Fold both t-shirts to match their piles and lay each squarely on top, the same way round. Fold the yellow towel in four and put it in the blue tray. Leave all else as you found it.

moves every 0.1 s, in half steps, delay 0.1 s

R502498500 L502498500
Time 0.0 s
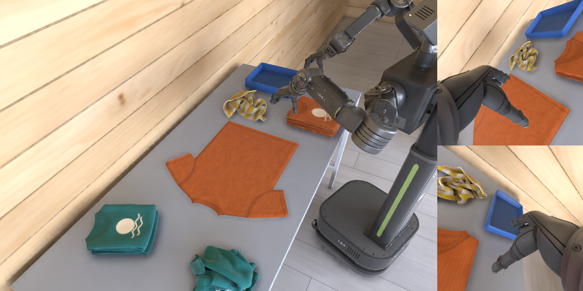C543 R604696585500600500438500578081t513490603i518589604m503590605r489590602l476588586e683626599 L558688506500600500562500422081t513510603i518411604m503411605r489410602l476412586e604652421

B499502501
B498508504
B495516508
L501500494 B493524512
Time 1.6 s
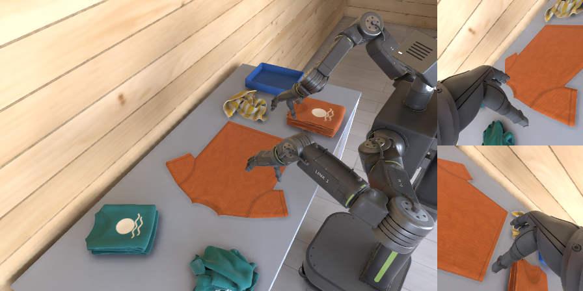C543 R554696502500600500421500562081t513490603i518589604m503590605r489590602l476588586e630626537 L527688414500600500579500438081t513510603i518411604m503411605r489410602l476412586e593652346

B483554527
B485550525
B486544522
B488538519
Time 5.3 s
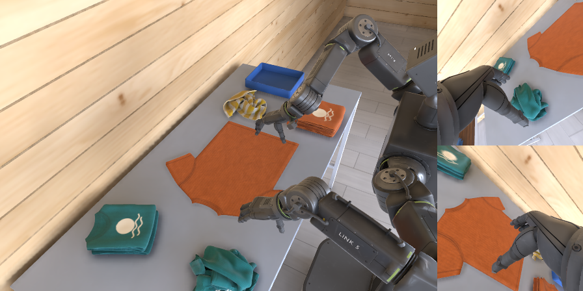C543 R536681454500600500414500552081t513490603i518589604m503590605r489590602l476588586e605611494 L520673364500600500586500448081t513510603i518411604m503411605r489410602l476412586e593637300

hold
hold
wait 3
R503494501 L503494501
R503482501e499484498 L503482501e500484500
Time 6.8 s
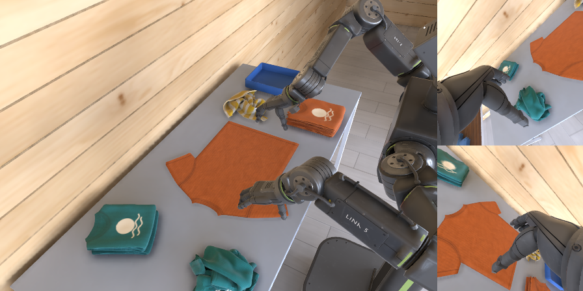C543 R535665454500600500414500552081t513490603i518589604m503590605r489590602l476588586e606597494 L520657364500600500586500448081t513510603i518411604m503411605r489410602l476412586e593624300

R503464501e495458499 L504464502e500452500
L503480501
hold
hold
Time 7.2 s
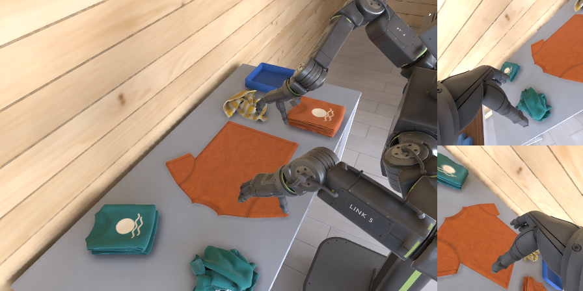C543 R535660454500600500414500552081t513490603i518589604m503590605r489590602l476588586e605590494 L520652364500600500586500448081t513510603i518411604m503411605r489410602l476412586e593616300

hold
R505498501
R508504493490502499500
R513516476472508496500
R521532450444518492500e493528527
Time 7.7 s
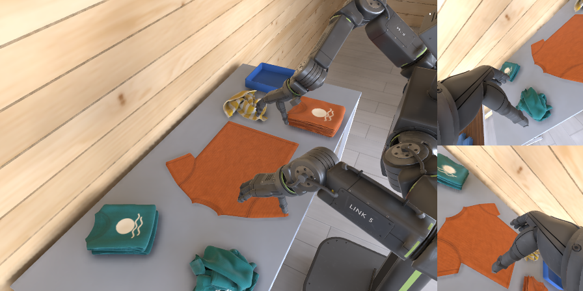C543 R536660453501600498415502552081t513490603i518589604m503590605r489590602l476588586e605590494 L520652364500600500586500448081t513510603i518411604m503411605r489410602l476412586e593616300

R530540421411532484500e491544543
R537536396378550473500e491564559
R540516377347572459500e496582575
R534482374322596442500e502606588
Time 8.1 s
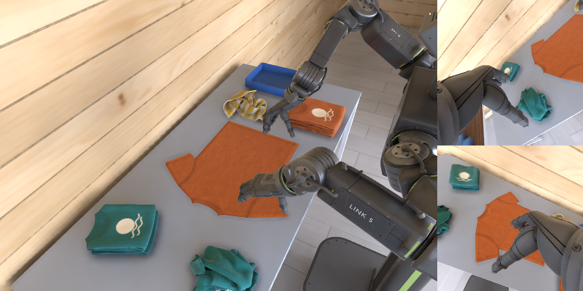C543 R540666439505586450427537558081t513490603i518589604m503590605r489590602l476588586e604595500 L520652364500600500586500448081t513510603i518411604m503411605r489410602l476412586e593616300

R515444397304616420500e510628594
R485412444290634396500e525646599
R452402513279644370500
R426424594269650350500
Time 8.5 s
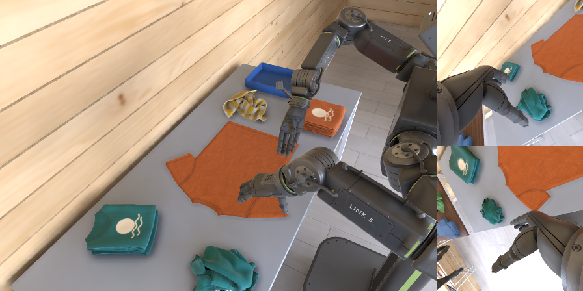C543 R541655421470501405486599505081t513490603i518589604m503590605r489590602l476588586e605613514 L520652364500600500586500448081t513510603i518411604m503411605r489410602l476412586e594616300

R414474671265650339500
R424546730262650335500e595664569
R458624764266648340500e610654555
R507688767276650353500e622638543
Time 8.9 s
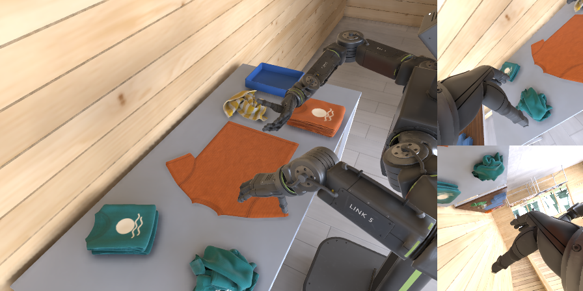C543 R525651449401486490507522403081t513490603i518589604m503590605r489590602l476588586e615638528 L520652364500600500586500448081t513510603i518411604m503411605r489410602l476412586e594616300

R565730746293654370500e623618529
R618744711319654385500e621594518
R656736670347650398500
R675708628379640412500
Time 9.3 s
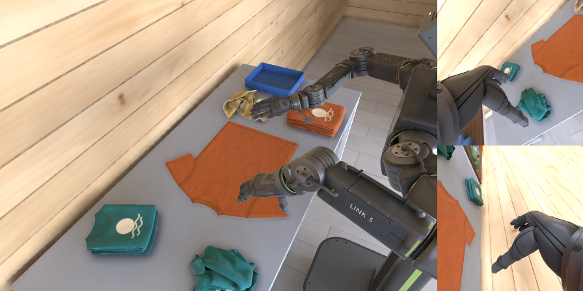C543 R535688489439573530423452458081t513490603i518589604m503590605r489590602l476588586e635658534 L520652364500600500586500448081t513510603i518411604m503411605r489410602l476412586e594616300

R676670590410624424500
R660630560437602438500
R628590537458576453500
R585554521476550468500
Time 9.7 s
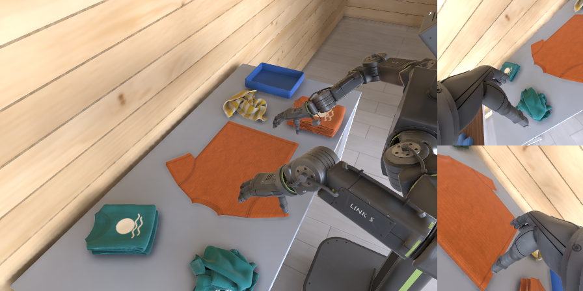C543 R563716503489599507407487536081t513490603i518589604m503590605r489590602l476588586e651665534 L520652364500600500586500448081t513510603i518411604m503411605r489410602l476412586e593616300

R546526510
R521510504495512491500
hold
hold
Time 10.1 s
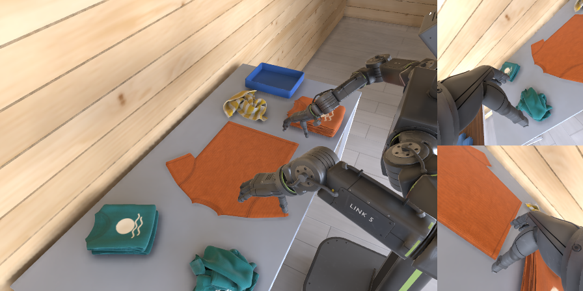C543 R571721504500600500414500551081t513490603i518589604m503590605r489590602l476588586e655666534 L520652364500600500586500448081t513510603i518411604m503411605r489410602l476412586e593616300

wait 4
R503498501
hold
hold
hold
R502502499t500503501i500497501m500497500r500497500l500498501 L494514520t500497501i500503501m500503500r500503500l500502501
R502504499t500509501i500491501m500491500r500491500l500494503 L484532543t500492501i500509501m500509500r500509500l500506503
R502508499t500512501i500488501m500488500r500488500l500492504 L476548561t500488501i500512501m500512500r500512500l500508504
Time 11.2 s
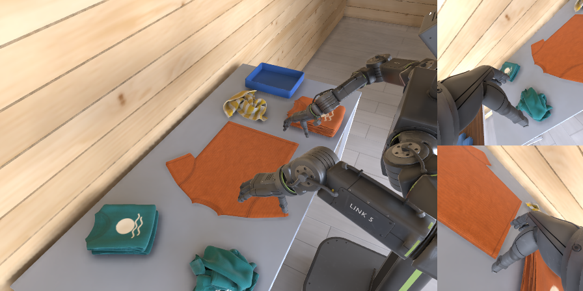C543 R571721504500600500414500551081t513490603i518589604m503589605r490589602l476587586e655666534 L520652364500600500586500448081t513510603i518412604m503411605r489411602l476413586e593616300

R503510501t500512500i500488500m500488500r500488500 L472556570t500488500i500512500m500512500r500512500
R503510501t500511500i500489500m500488500r500488500l501494503 L474560577t500489500i500510500m500512500r500512500l501506503
R504510500t500512500i500489500m500488500r500488500l501491502 L476562580t500496500i500499500m500503500r500506500l501507502
R504510500t500513500i500489500m500488500r500488500l500487502 L481566581t500490500i500505500m500503500r500506500l500509502
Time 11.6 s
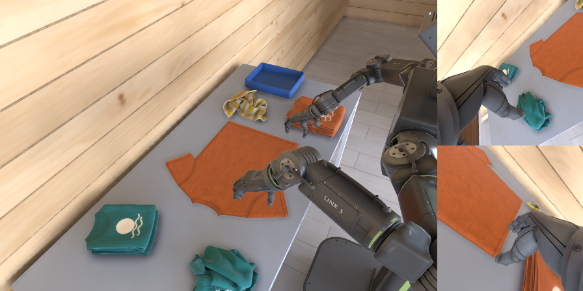C543 R571723504500600500414500551057t513504605i518573605m503574605r490574602l477579590e655667534 L515660375501600500586499448057t513496605i518427606m503426605r490426602l477421590e580619302

R502510499t500503500i500499500m500499500r500495500l500491501 L484568582t500498500i500502500m500502500r500502500l500504501
R502512499t501513498i500494499m500497499r500495500l500492500 L490572581501498502500t500496500m500505500r500503500l500503500
R502512499t500501500i500496500m500496500r500497500l500498500 L496576579m500501500
R503512501t500503500m500495500r500497500l500497500 L504578577t501485498i500507499m500503499
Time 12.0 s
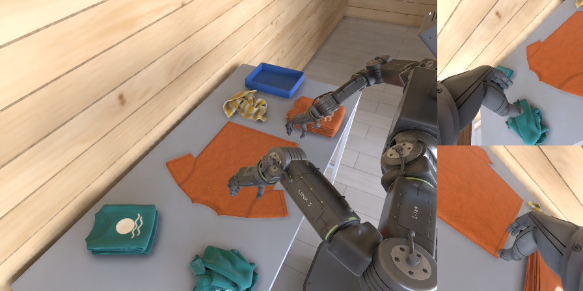C543 R571725504500600500414500551038t513515604i518565605m503566605r490564602l477566592e655668534 L512672388501600500586499448048t513490605i518429606m503430605r490431602l477428592e564629307

R503512501i500499500m500500501l500498500 L511578573t500499500i500501500m500502500
R503512501t501513497i500493498m500498499 L520578565t500497500i500502500m500503500
R503512501t500501500i500499500m500498500 L528580558t499507500i500499500m500500501
R502512499m500498500 L540580551
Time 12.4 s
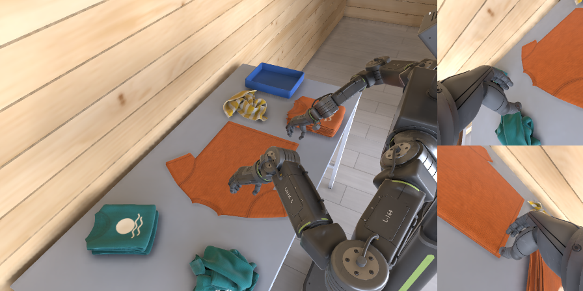C543 R571727504500600500414500551028t513520604i518560605m503563605r490561602l477563592e655669533 L513684400501600500586499449040t513484604i518432606m503433605r490432602l477430592e554641315

R502514499t499494501i500503501 L551580546t500504500
R502514499 L565578542
R503512501 L577576542
R503512501 L586574542e489568537
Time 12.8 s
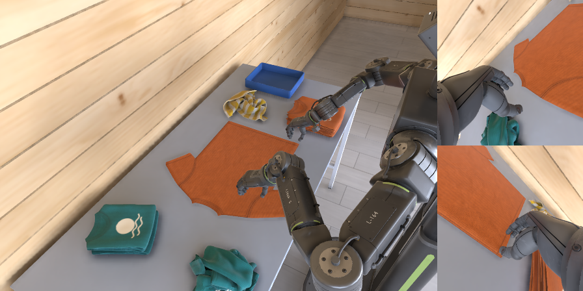C543 R571729504500600500414500551029t513519604i518560605m503561605r490561602l477563592e655670533 L519698408500600500586500449044t513489604i518432605m503432606r490432602l477430592e550652320

R502512499 L590572541e493572542
R502512499 L587572539e497574542
R502512499 L579572534
R502512499 L568574527
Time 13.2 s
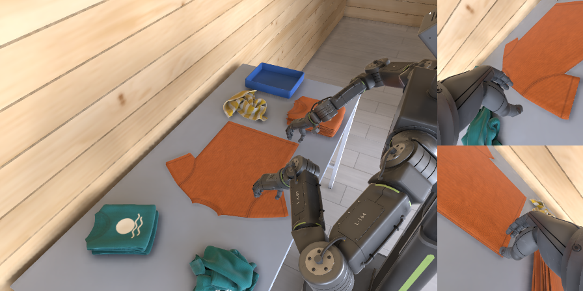C543 R571731504500600500414500551029t513518604i518560605m503561605r490561602l477563592e655670532 L533710414500600500586500449044t513489604i518432605m503432606r490432602l477430592e548663326

R502510499 L555574521
R502510499 L539576514
R502510499 L524576509
R502508499 L515576505
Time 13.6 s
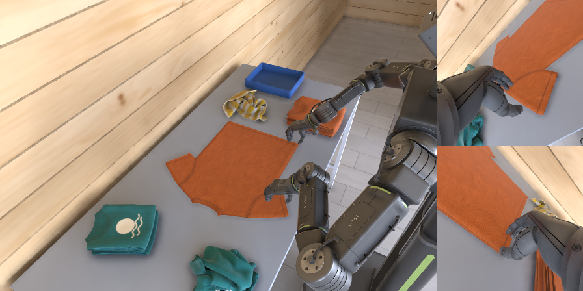C543 R571733504500600500414500551029t513518604i518560605m503561605r490561602l477563592e655671532 L542722418500600500586500449044t513489604i518432605m503432606r490432602l477430592e551673331

R502508499 L508570502
L506550499
L503528498
hold
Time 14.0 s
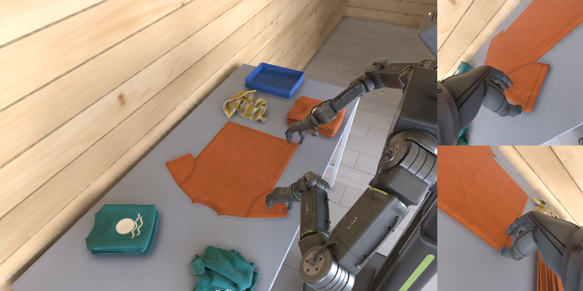C543 R571735504500600500414500551029t513518604i518560605m503561605r490561602l477563592e655672532 L544733419500600500586500449044t513489604i518432605m503432606r490432602l477430592e554679332

hold
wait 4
L502496499
hold
hold
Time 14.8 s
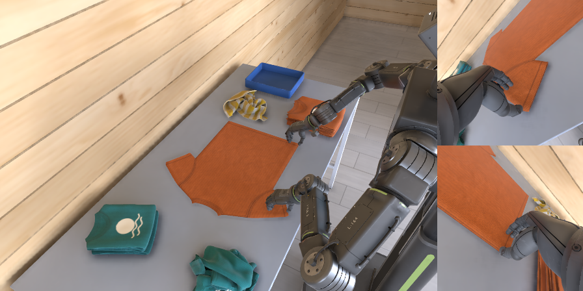C543 R571735504500600500414500551029t513518604i518560605m503561605r490561602l477563592e655672532 L544735419500600500586500449044t513489604i518432605m503432606r490432602l477430592e554679332

hold
hold
R500502500 L502504499
R500508500 L502508499
R500512500 L502512499
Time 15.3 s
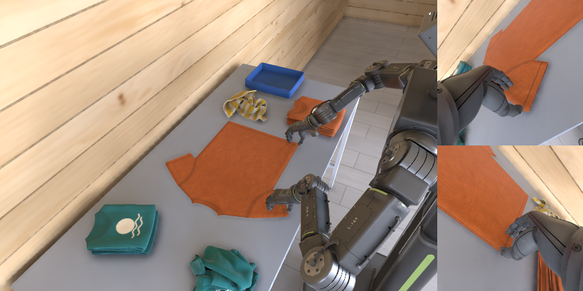C543 R571735504500600500414500551029t513518604i518560605m503561605r490561602l477563592e655672532 L544735419500600500586500449044t513489604i518432605m503432606r490432602l477430592e554679332

R502514499 L500514500
R502516499 L500516500
R502516499 L501516502
R500514500 L502516499
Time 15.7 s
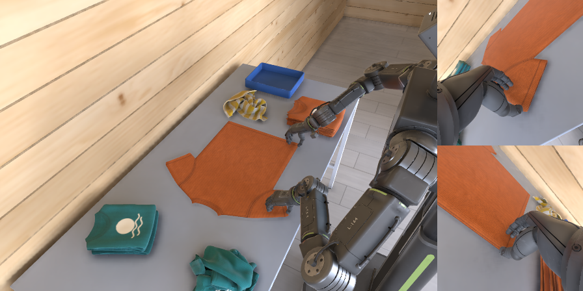C543 R571737504500600500414500551029t513518604i518560605m503561605r490561602l477563592e655673531 L544737419500600500586500449044t513489604i518432605m503432606r490432602l477430592e554680332

R500512500 L502514499e498502504
R500508500 Le498500504
R502504499
hold
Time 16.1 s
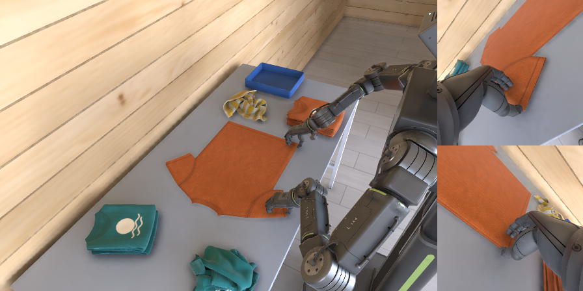C543 R571740505500600500414500551029t513518604i518560605m503561605r490561602l477563592e654674531 L544739419500600500586500449044t513489604i518432605m503432606r490432602l477430592e555680333

hold
R502502499 L502502499
L502504499
R502504499
R502504499 L502504499
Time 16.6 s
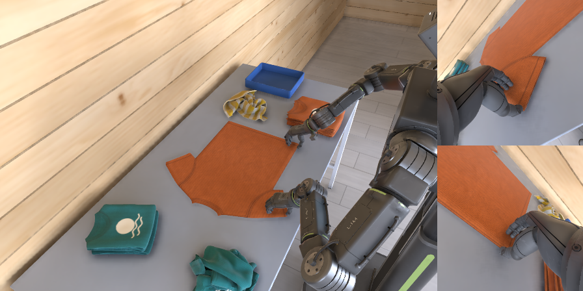C543 R571740505500600500414500551029t513518604i518560605m503561605r490561602l477563592e654674530 L544740419500600500586500449044t513489604i518432605m503432606r490432602l477430592e555680333

R502504499
hold
hold
hold
R502500499 L502502499
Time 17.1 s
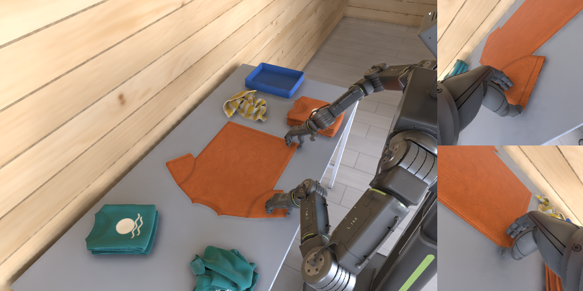C543 R571741504500600500414500551029t513518604i518560605m503561605r490561602l477563592e654675530 L544740419500600500586500449044t513489604i518432605m503432606r490432602l477430592e555681333

R502502499 L502504499
R502504499 L502506499
R502506499 L502506499m500500499
hold
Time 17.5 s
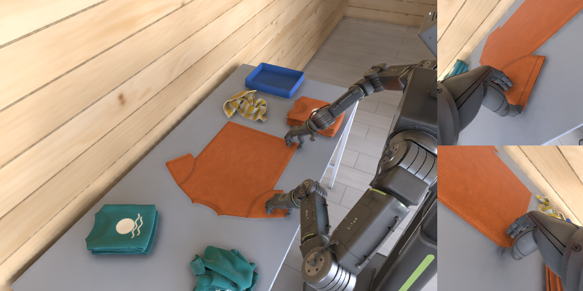C543 R571741504500600500414500551029t513518604i518560605m503561605r490561602l477563592e654675530 L544741419500600500586500449044t513489604i518432605m503432605r490432602l477430592e555681333

hold
Ri500501500
hold
Lm500501501
hold
R500504500t500504500i500496500m500496500r500495500l500496500 L500504500t500495500i500505500m500505500r500505500l500505500
R498504501 L498504501m500505500
R497504502t500504500i500496500m500496500r500495500l500496500 L497504502t500495500i500505500r500505500
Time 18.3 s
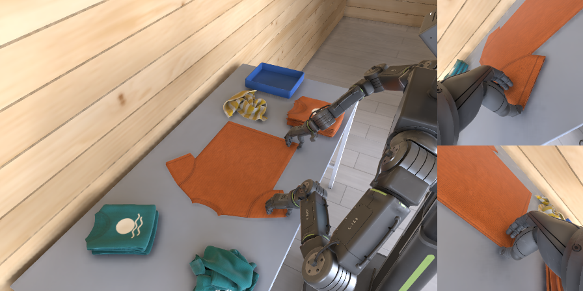C543 R571741505499600500414499551028t513519604i517560605m503560605r490560602l477562592e654675530 L544741419500600500586501449043t513488604i518433605m503433605r490433602l477431592e555681333

R497504502t500503500i500496500m500496500r500495500l500495500 L497504502t500496500i500505500m500504500r500505500l500505500
R497504502t500503500i500496500m500496500r500495500l500495500 L497504502t500496500i500505500m500504500r500505500
R497502502t500503500i500496500m500496500r500495500l500494500 L497504502t500496500i500505500m500504500r500505500l500505500
R497502502t500503500i500496500m500496500r500495500l500494500 L495504503t500496500i500505500m500504500r500505500l500505500
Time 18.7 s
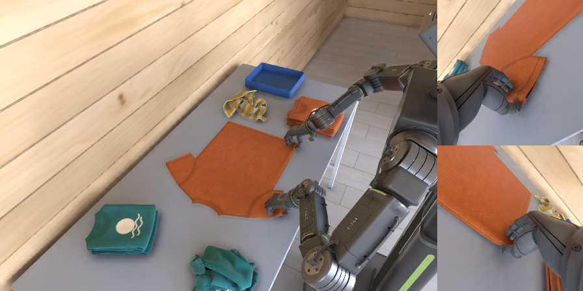C543 R570741505499600500414499551019t513524604i517555605m503555605r490553602l477556592e654675530 L543741420500600500586500449033t513484604i517438605m503438605r490440602l477438592e555681333

R497502502t500503500i500496500m500496500r500495500l500494500 L495504503t500496500i500505500m500504500r500505500l500505500
R497502502t500504500i500496500m500496500r500494500l500494500 L494504501t500495500i500505500m500504501r500505500l500505500
R497502502t500504500i500496500m500496500r500494500l500494500 L496504500t500495500i500505500m500504501r500505500l500505500
R497502502t500504500i500496500m500496500r500494500l500494500e491496501 L496504500t500495500i500505500m500504500r500505500l500505500
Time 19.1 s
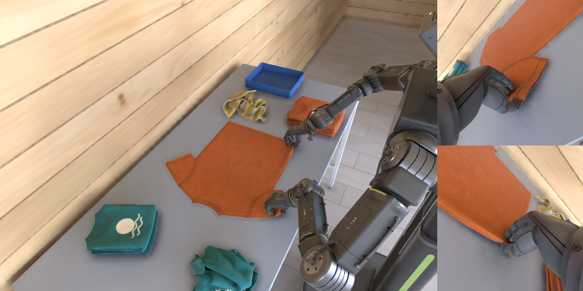C543 R569741506500600500414500551011t513527604i517550605m503551605r490547602l477548592e653675530 L542741420500600500586500449025t513480605i517443605m503443605r490446602l477443592e554681334

Rt500504500i500496500m500496500r500494500l500494500 L495504503t500495500i500505500m500505500r500505500l500505500
Rt500504500i500495500m500496500r500495500l501495499 L495504503t500495500i500505500m500505500r500505500l500505500
Rt499505500i500495500m500495500 L495504503t500495500i500505500m500505500r500505500l500505500
Rt499505500i500494500m500495500 L497504502t500495500i500505500m500505500r500506500l500505500
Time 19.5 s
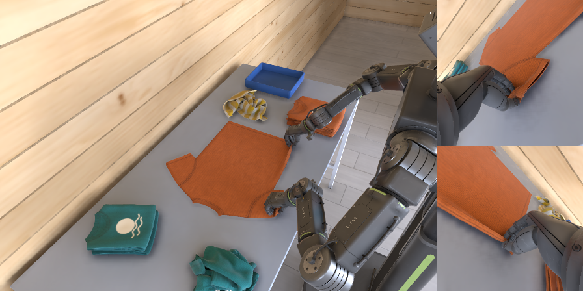C543 R569741506500600500414500551003t513531605i517546606m503546605r489540603l476541592e652674530 L541741421500600500586500449014t513474605i517448605m503448605r490452602l477450592e554681334

Rt500507500i500494499m500495500 L496504500t500494500i500505500m500505500r500506500l500505500
Rt500505499i500493498m500494499 L496504500t500494500i500506500m500505500r500506500l500505500
Rt500511497m500497498 Lt500494500i500506500m500505500r500505500l500506500
Rt502524491i499487495m501493497 Lt500493499i500506499m500505500
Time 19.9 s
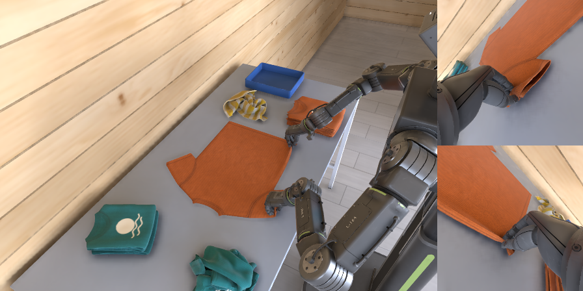C543 R569741506500600500414500551000t513531606i518543606m503544606r490538603l477540591e652674530 L540741421500600500586500449003t513469605i517453606m503454605r489459603l477456592e554681335

Rt503535483i497482491m501490495 Lt500491499i500507498m500505500
Rt504538479i495481490m501489494 L502504499t500495498i500503499m500506499
Rt504536480i493482491m501490495 Lt500489496i500506498m500503498
Ri495480490 Lt502474490i498514494m501507496
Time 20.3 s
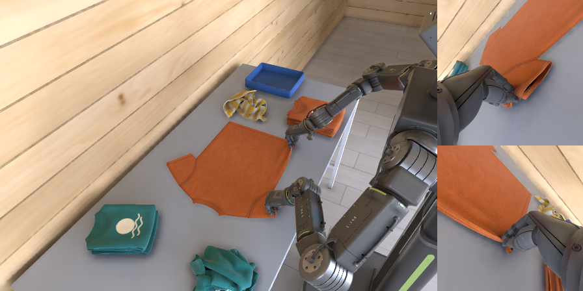C543 R569741506500600500414500551000t513535605i520542606m502541605r490538603l477540591e652674530 L540741422500600500586500449000t513468606i518455606m503457606r489462603l477460592e554681335

Lt504463483i498520491m501510495
Rt504534481 Lt505460480i499522489
Lm502511494
hold
